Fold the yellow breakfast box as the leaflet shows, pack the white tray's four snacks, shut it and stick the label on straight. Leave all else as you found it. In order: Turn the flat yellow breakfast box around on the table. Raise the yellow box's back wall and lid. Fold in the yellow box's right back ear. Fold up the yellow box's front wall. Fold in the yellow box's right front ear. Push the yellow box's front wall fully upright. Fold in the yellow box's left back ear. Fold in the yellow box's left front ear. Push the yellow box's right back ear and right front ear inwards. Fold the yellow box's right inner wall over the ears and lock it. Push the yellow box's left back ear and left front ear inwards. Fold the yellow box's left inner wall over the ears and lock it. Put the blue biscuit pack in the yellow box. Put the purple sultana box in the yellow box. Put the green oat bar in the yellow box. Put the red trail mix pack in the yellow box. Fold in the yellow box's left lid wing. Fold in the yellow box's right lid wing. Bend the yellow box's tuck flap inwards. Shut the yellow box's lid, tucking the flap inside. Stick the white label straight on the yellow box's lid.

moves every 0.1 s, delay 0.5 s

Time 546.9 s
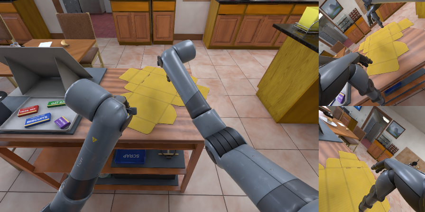C546 R512599415494597525476474594096t519488622i529607623m506607625r482607621e547591301 L468603335499600500498500400096t517513622i529394623m506393625r482393621e434622265 E500545

Ri500503496m500506494
Rt493504498
Ri500501499 L500503501501500500500
L502509504503499499500e500504488
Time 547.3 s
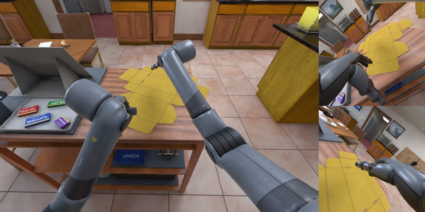C546 R512599415494597525476474594040t578585583i533639601m506645609r479636605e547591301 L468603335499600500498500400096t517513622i529394623m506393625r482393621e434622265 E500545

L504518507506499498500e502508477
Ri500501498 L506526508509499499500e503510466
Ri500501498 L507531508511499499500e503510458
L507530505512500500500e503508455
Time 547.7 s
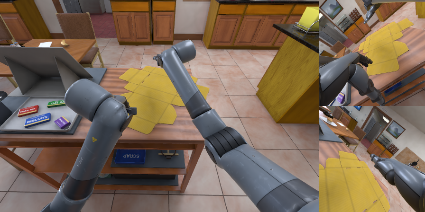C546 R512599415494597525476474594029t562601575i533641599m506653602r478644597e547591301 L468603335499600500498500400096t517513622i529394623m506393625r482393621e434622265 E500545

Ri500501499 L507526501511501501500e504506458
Ri500501499 L507520499509502501500e504503466
L505512498506501500500e502501477
Ri500501498 L503505499503501500500e501500489
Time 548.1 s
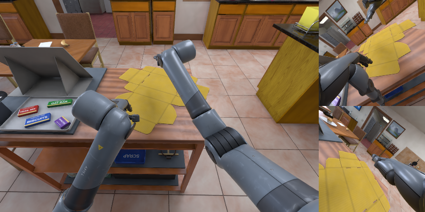C546 R512599415494597525476474594028t558603574i533641599m506653601r478644597e547591301 L470612339501600510500510400096t517513622i529394623m506393625r482393621e434626252 E500545

Le500500497
L500501500
Ri500501499
Ri500501499
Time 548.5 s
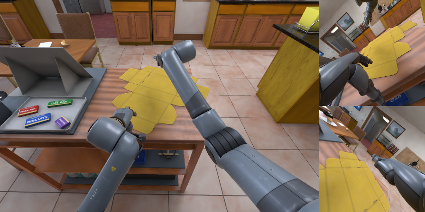C546 R512599415494597525476474594027t558603574i533641599m506653601r478644597e547591301 L473621340501597523498523403096t517513622i529394623m506393625r482393621e435627240 E500545

Lt511493502i500495498m500498500
Ri500502498 Lt543468500i501488494m500490498r499495498
Ri500503496 Lt560437484i503474484m500474492r499486495
Lt548414464i504467475m500462483r497473485
